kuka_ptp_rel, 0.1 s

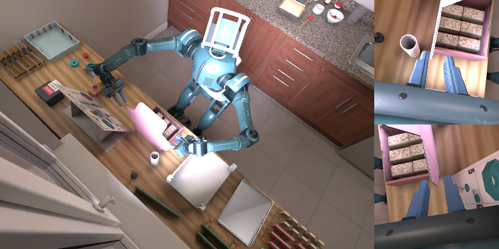R joints 94 24 -74 44 -64 94 -72, 606 -131 262, -7 60 -80, 99 14 1, 24. L joints 95 54 -79 80 -60 81 -57, 540 237 263, 12 -61 -79, -99 -12 -5, 24. Torso joints 373. Base. Camera 887 500 1357, -39 -25 -89, -74 66 14

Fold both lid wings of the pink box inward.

R: PTP_REL {A1 0.04, A2 -0.04, A3 0.00, A4 -0.11, A5 0.01, A6 0.06, A7 -0.04}
L: PTP_REL {A1 0.04, A2 -0.05, A3 0.02, A4 -0.05, A5 0.00, A6 0.05, A7 0.03}
